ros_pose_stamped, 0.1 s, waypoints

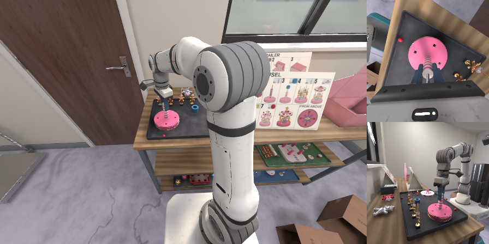R 525 225 114, 0 0 -100, 84 54 0, 23. Base. Camera 5 147 518, 71 -3 -71, -4 -100 0
pose: {position: {x: 0.5249, y: 0.2255, z: 0.1143}, orientation: {x: 0.481, y: 0.877, z: 0.000, w: 0.001}}
gripper: {position: 0.0228}
base: {forward: 0.0000, left: 0.0000, turn_left: 0.000}

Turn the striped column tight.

pose: {position: {x: 0.5248, y: 0.2255, z: 0.1145}, orientation: {x: 0.781, y: 0.625, z: 0.000, w: 0.000}}
gripper: {position: 0.0132}
base: {forward: 0.0001, left: 0.0000, turn_left: 0.000}
